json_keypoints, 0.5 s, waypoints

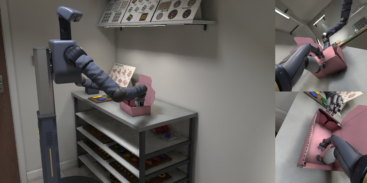R 520 -81 868, 1 0 -100, 23 97 0, 21, tips 15 29 125, 24 65 126, 6 64 125, -10 40 66, -21 39 59. L 508 114 927, 13 -80 -59, -9 59 -81, 21, tips 15 -30 124, 24 -64 125, 6 -68 125, -10 -40 66, -21 -39 59. Base. Camera -213 -1735 1457, 39 89 -23, 91 -41 0
{"right": {"points": [519.4, -80.3, 987.8, 515.6, -100.4, 867.8, 524.8, -60.7, 867.8], "thumb": [15.2, 28.9, 124.6], "index": [24.2, 65.3, 125.6], "middle": [6.1, 64.0, 124.9], "ring": [-9.7, 40.2, 66.1], "little": [-21.2, 39.0, 59.4]}, "left": {"points": [493.2, 209.1, 997.7, 506.4, 125.8, 909.9, 510.0, 101.5, 943.2], "thumb": [14.8, -29.7, 124.2], "index": [24.0, -64.0, 125.0], "middle": [6.3, -68.3, 125.3], "ring": [-9.9, -40.1, 65.7], "little": [-21.0, -38.8, 59.4]}, "base": [0.0, 0.0, 0.000]}

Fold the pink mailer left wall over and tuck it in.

{"right": {"points": [518.8, -81.8, 975.6, 514.8, -100.2, 855.6, 523.2, -63.4, 855.6], "thumb": [12.8, 31.2, 124.3], "index": [24.2, 64.3, 125.6], "middle": [6.0, 64.2, 125.0], "ring": [-9.8, 40.2, 66.2], "little": [-20.9, 39.0, 59.4]}, "left": {"points": [501.3, 186.5, 1006.8, 509.2, 110.3, 909.4, 512.5, 73.0, 958.4], "thumb": [15.7, -15.1, 124.3], "index": [24.0, -74.9, 125.2], "middle": [6.4, -74.9, 125.3], "ring": [-9.8, -39.7, 65.6], "little": [-21.4, -38.8, 58.9]}}
